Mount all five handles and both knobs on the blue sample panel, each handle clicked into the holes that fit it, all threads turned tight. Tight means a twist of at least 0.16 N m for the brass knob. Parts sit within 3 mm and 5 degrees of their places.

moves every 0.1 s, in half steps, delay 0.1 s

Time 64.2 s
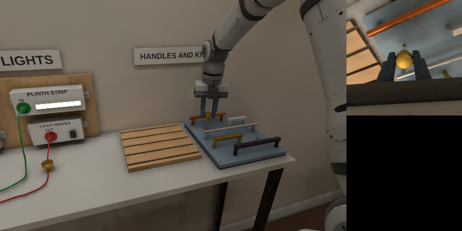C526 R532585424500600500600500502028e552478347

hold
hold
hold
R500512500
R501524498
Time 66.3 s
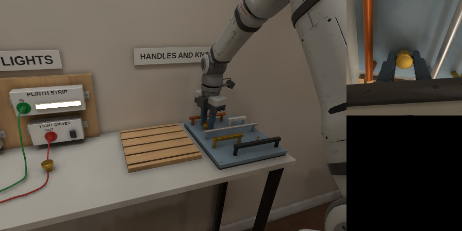C526 R532595424500600500546500411028e551482351

R501502498500628500500
R498502499500628500500
R498502499500626500500
R498502499500626500500
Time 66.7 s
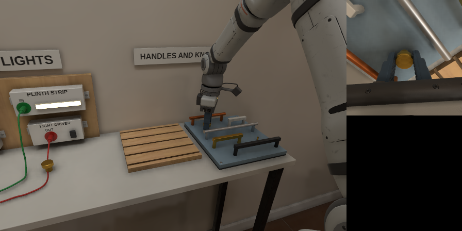C526 R532595424500600500459500409028e551481351

R498502499500626500500
R498502499500626500500
R498502499500626500500
R500502500500626500500
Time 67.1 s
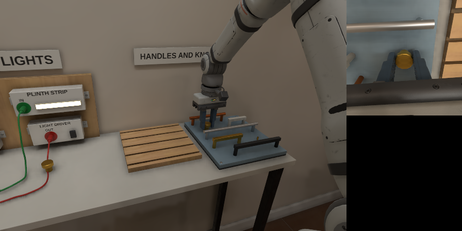C526 R532595424500600500403500474028e551481351

R500502500500626500500
R500500500500628500500
R500500500500628500500
R500500500500626500500
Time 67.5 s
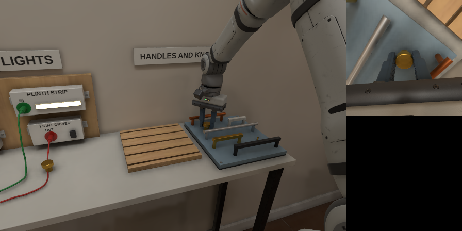C526 R532595424500600500420500560028e551481351

R500500500500626500500
R500500500500626500500
R500500500500626500500
R500500500500626500500
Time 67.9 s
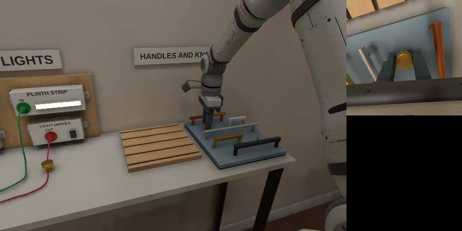C526 R532595424500600500496500600028e551482351

R502500501500626500500
R502500501500626500500
R500500500500618500500
R500500500500576500500
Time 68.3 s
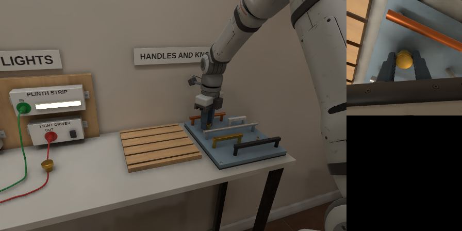C526 R532595424500600500575500566028e551482352

R500500500500530500500
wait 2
R500500500500500500510
R500500500500500500509
hold
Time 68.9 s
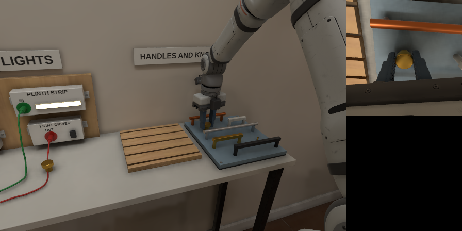C526 R532595424500600500588500547028e551482352

hold
R501500498500492500500
R501500498500450500500
R501498498500404500500
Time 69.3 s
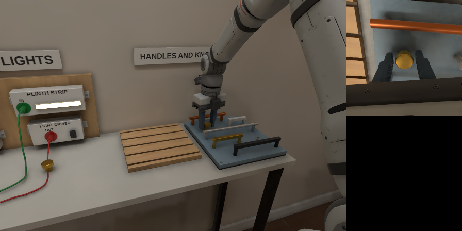C526 R532595424500600500588500548037e551482352

R500498500500380500500
R500500500500374500500
R500500500500374500500
R501500498500374500500
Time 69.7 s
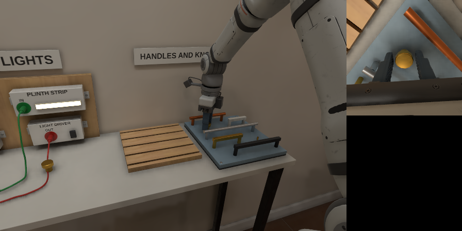C526 R532595424500600500530500595037e551482351

R501500498500374500500
R500500500500374500500
R500500500500374500500
R500500500500372500500
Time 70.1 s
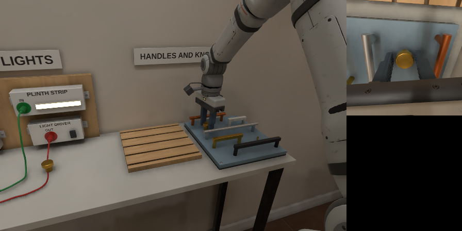C526 R532595424500600500444500583037e551481351

R500498500500372500500
R500498500500374500500
R500500500500374500500
R500500500500374500500
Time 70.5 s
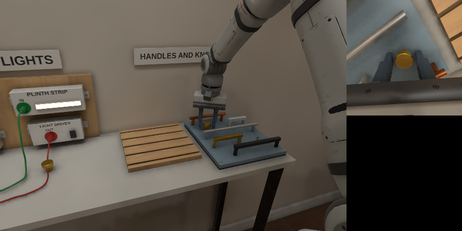C526 R532595424500600500400500508037e551481351

R500500500500374500500
R500500500500374500500
R500500500500374500500
R500500500501374498500
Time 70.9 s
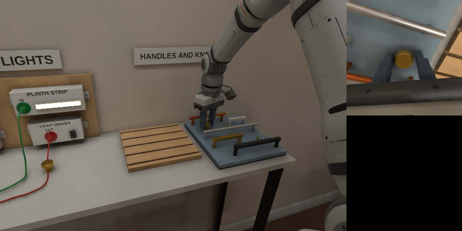C526 R532595424500600500432500427037e551482352

R501500498501374498500
R501498498500372500500
R500498500500372500500
R500500500500382500484
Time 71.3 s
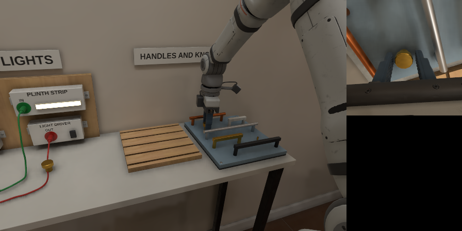C526 R532595424500600500515500401037e551482351

R500500500500424500500
R500500500500470500500
hold
hold
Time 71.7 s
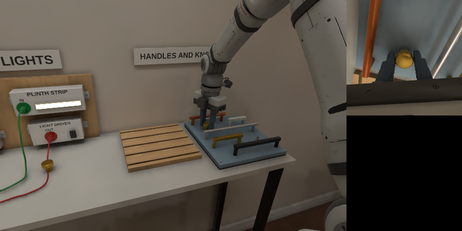C526 R532595424500600500566500425029e551482351

hold
R500500500500508500492
R500500500500550500500
R500500500500596500500
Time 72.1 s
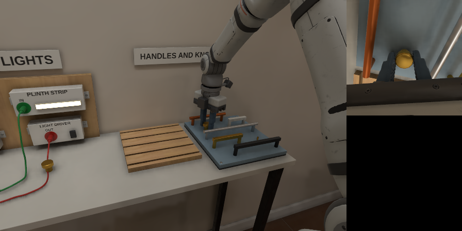C526 R532595424500600500562500421028e551482351

R500500500500620500500
R500500500500626500500
R500500500500626500500
R500500500500626500500
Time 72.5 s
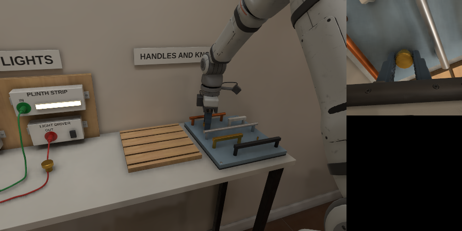C526 R532595424500600500482500402028e551482352

R500500500500626500500
R500500500500628500500
R500500500500628500500
R500500500500626500500
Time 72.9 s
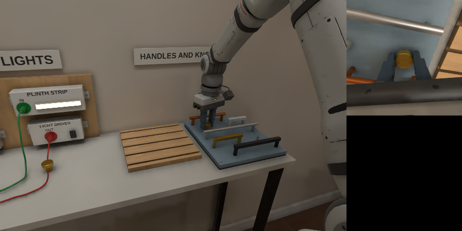C526 R532595424500600500412500453028e551482352

R500500500500626500500
R500500500500626500500
R500500500500626500500
R500500500500626500500
